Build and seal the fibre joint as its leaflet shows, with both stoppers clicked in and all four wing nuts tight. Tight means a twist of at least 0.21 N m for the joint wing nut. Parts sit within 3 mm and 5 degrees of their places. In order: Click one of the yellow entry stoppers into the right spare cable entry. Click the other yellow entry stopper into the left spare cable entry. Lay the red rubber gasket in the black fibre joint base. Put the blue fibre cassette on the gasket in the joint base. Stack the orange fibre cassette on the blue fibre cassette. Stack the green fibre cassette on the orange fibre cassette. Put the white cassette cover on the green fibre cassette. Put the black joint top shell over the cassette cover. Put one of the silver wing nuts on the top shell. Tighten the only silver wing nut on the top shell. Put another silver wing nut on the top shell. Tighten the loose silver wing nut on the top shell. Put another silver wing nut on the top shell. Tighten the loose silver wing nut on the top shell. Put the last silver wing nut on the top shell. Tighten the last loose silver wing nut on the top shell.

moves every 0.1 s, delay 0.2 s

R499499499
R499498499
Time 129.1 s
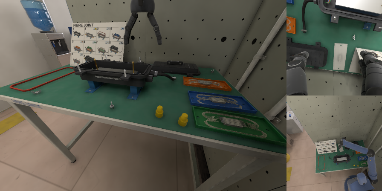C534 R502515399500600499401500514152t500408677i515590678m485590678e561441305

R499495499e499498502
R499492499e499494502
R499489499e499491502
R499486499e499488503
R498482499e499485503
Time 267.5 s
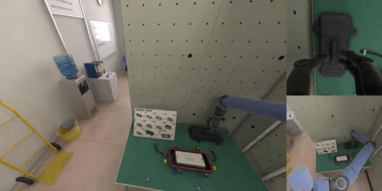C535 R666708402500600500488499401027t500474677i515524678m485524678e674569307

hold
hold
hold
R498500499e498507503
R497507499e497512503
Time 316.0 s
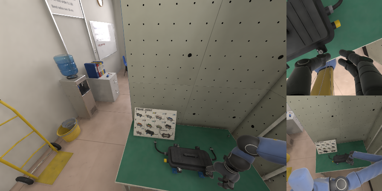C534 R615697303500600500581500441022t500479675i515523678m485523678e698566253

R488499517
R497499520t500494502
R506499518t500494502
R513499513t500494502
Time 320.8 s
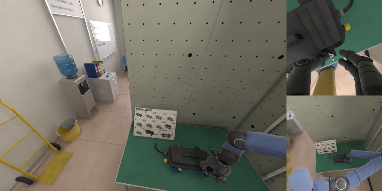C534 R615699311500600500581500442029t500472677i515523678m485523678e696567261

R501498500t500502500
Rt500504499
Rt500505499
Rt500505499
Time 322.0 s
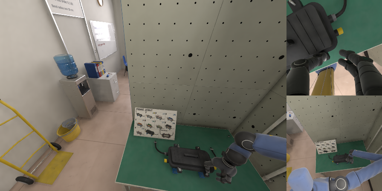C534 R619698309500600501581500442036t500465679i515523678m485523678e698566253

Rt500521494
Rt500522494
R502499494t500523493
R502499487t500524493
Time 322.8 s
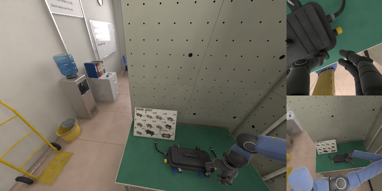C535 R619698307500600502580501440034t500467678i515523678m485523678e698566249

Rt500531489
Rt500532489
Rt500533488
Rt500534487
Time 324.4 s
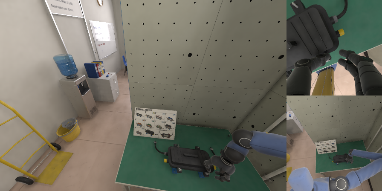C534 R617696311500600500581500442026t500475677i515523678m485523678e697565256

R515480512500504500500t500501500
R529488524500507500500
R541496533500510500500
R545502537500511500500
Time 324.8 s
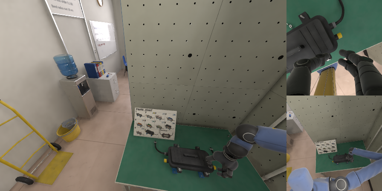C534 R624689317500600500577500437026t500475677i515523678m485523678e698563253

R546505538500512499500e500498502
R546507537500512499500e500496506
R546508536501512499500
R546510536501513499500
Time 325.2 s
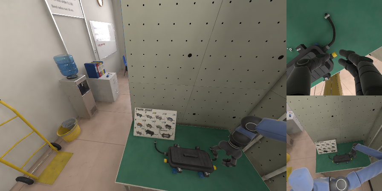C534 R644692333499600499566500425026t500475677i515523678m485523678e698562253

R546510536501514499500
R545511536501514499500
R545512536501514499500
R545512536501513498500e493504527
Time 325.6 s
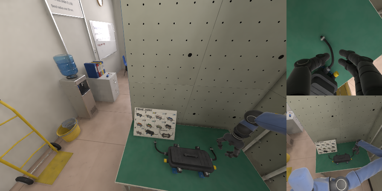C534 R666697351499600499547500412026t500475677i515523678m485523678e696563259

R545512536501513498500e491503531
R544512536501513499500e490509532
R544513535501514499500e488511533
R545513535501513498500
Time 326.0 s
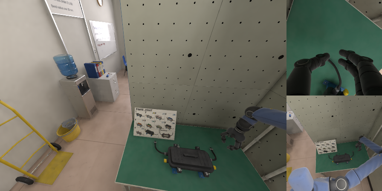C534 R684703365499600499531500405026t500475677i515523678m485523678e692565272

R545512536501512498500
R544514536501512498500
R543513536501511498500
R540513533501510498500
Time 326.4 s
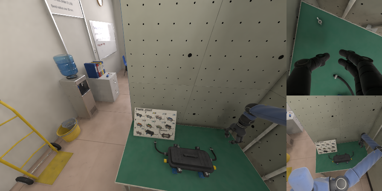C534 R703710381499600499513499401026t500475677i515523678m485523678e685571288

R533511527501508498500
R525507520501506498500
R515503512501504498500
R505500504
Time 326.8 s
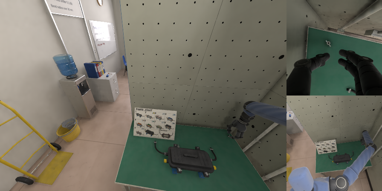C535 R719715393499600499500499400026t500475677i515523678m485523678e674579305

hold
hold
hold
hold
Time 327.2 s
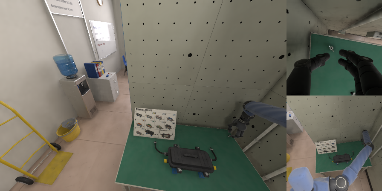C534 R720716395500600500499500400026t500475677i515523678m485523678e672580307

hold
hold
hold
R497507499t500504500i500496500m500497500
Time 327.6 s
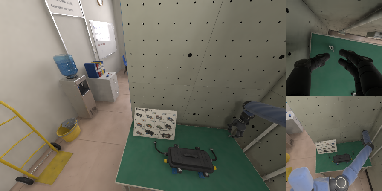C534 R720716395500600500499500400026t500475677i515523678m485523678e672580307

R496516500t500504499i500497499m500498500
R496520500t500512496i500491497m500492498
R497518500500501500500t500503499i500498499m500499500
R497514499t500508497i500494498m500494498
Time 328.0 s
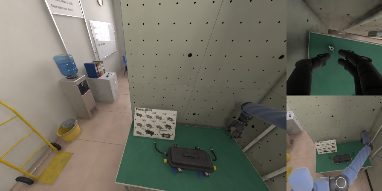C534 R720722395500600500499500400016t500481675i515519677m485520677e669585310

R497510499t500495502i500502502m500501501
R498504498
hold
hold
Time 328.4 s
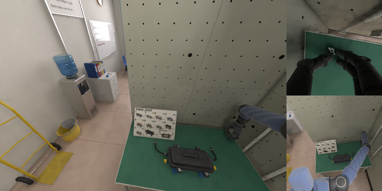C534 R719727395500600500498500400014t500481676i515518678m485518677e666589312

Ri500501500
Rt500504500i500495500m500497500
Rm500496500
Rt500505500i500495500m500496500
Rt500504500i500494500m500496500
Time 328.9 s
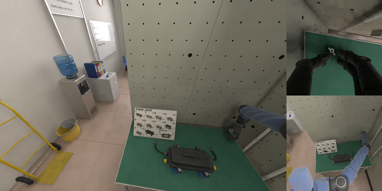C534 R720727395500600500498500400014t500481676i515517678m485518678e667589312

Rt500504500i500495500m500496500
Rt500504500i500494499m500496500
Rt500504500m500496500
Rt500504500i500497500m500496500
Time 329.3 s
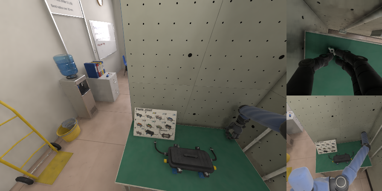C534 R720727395500600500498500400003t500486676i515510678m485513678e667589312

Rt500504500m500496500
Rt500503499i500497499m500498499
Rt500506497i500494497m500496498
Rt500509495i500491496m500494497
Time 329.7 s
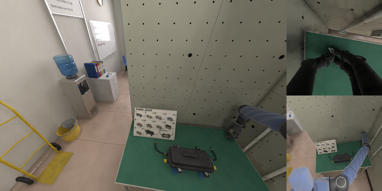C534 R720727395500600500498500400000t500490677i515508679m485508678e667589312

Ri500491496
Rt500509496i500490496m500495498
Rt500508497
hold
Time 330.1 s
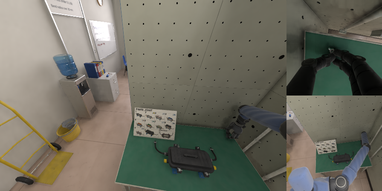C534 R720727395500600500498500400000t500492675i515507678m485505676e667589312

hold
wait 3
R498497496
hold
hold
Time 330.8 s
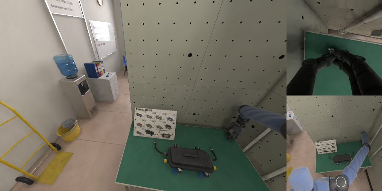C534 R720727395500600500498500400000t500492676i515507678m485505676e667589311

hold
R495488497500501500500
R490478496500504500500
R475475493500510501500
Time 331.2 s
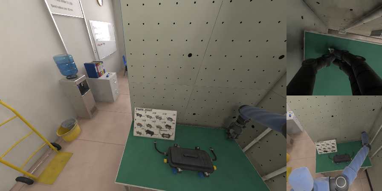C535 R719726395500600500498500400000t500492676i515507678m485505676e668588310

R457478489500516501500
R448480488499519501500i500489495e517489476
R443482488499521501500e513493481
R442484489499522502500e509497484
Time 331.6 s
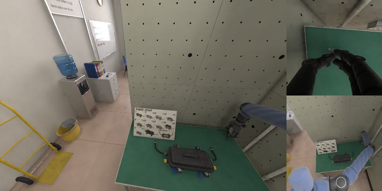C534 R707717392500600501481501402000t500492676i515507678m485505676e679579297

R442484488499524502500e507498486
R442486487499525502500e505501490
R440486488499525502500e503503493
R442486488498526502500e501503496
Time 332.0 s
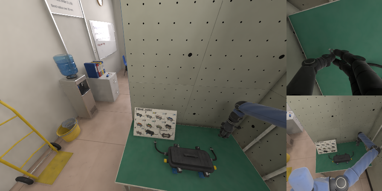C534 R683710388499600501449500414000t500492676i515507678m485505676e684576289

R441486489498527502500
R441486489498527502500
R441487488498527502500
R440488488498527502500
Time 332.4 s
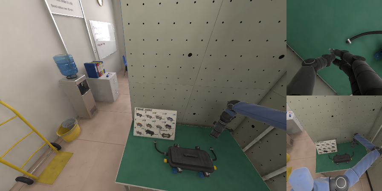C534 R659704383498600500421498439000t500492676i515507678m485505676e685577287

R441488488498527501500e495504509
R440487489498527501500e494503511
R440488488498527502500e493505512
R441488488498526502500e491503516
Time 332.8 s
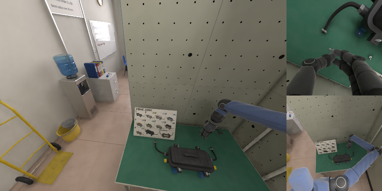C534 R634699378497600500403497475000t500492676i515507678m485505676e684578289

R442489489498525501500e489495522
R441489489498525501500e487494525
R441489489498524501500e486492526
R441490488498522501500e484495527
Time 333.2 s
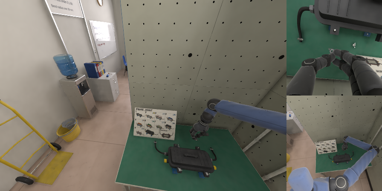C534 R610695373495600500401495513000t500492676i515507678m485505676e679577298

R441491488498521501500e482493529
R445494488498520501500e480492530
R452496490499517501500e481496526
R468504493499512501500
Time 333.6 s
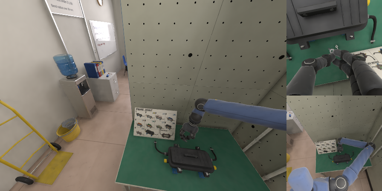C534 R585691368494600499411495545000t500492676i515507678m485505676e671574311

R483510496499507501500
R494509498
hold
hold
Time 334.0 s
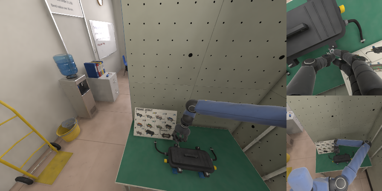C534 R574694365493600499419495558000t500492676i515507678m485505676e667576315

hold
hold
hold
hold
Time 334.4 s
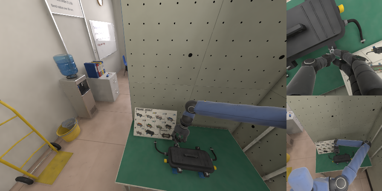C534 R574694365492600499419495558000t500492676i515507678m485505676e667576315

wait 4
R499499500
hold
Rt500507497i500488494
hold
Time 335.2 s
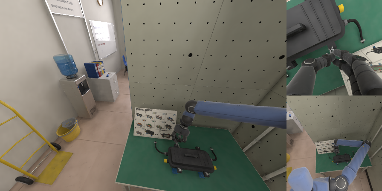C534 R574695365492600499419494558000t500492676i515507678m485505676e667576315

hold
R496499496502500499500
R494500493504500498500
R495500494504500499500
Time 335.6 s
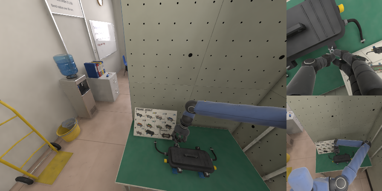C534 R573695365493600500419494558000t500492676i515506677m485505676e667577315

hold
hold
hold
hold
